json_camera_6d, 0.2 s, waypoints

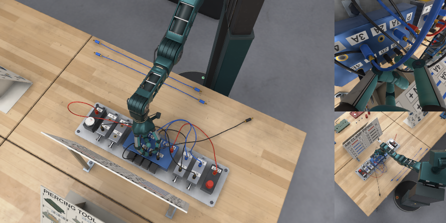R -73 161 1197, 21 90 38, 27 32 -91, 30, tips 0 29 107, 17 10 152, -17 10 153. Base. Camera 1233, 2 -44 -90
{"arm": {"position": [-0.073, 0.161, 1.197], "rotation": [0.939, -0.296, 0.174, 0.268, 0.316, -0.910], "gripper": 0.030, "thumb": [0.000, 0.029, 0.107], "index": [0.017, 0.010, 0.152], "middle": [-0.017, 0.010, 0.153]}, "base": [0.000, 0.000, 0.000]}

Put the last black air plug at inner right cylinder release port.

{"arm": {"position": [-0.073, 0.145, 1.188], "rotation": [0.938, -0.300, 0.174, 0.266, 0.302, -0.916], "gripper": 0.030, "thumb": [0.000, 0.030, 0.106], "index": [0.017, 0.010, 0.152], "middle": [-0.017, 0.010, 0.153]}, "base": [0.000, 0.000, -0.001]}
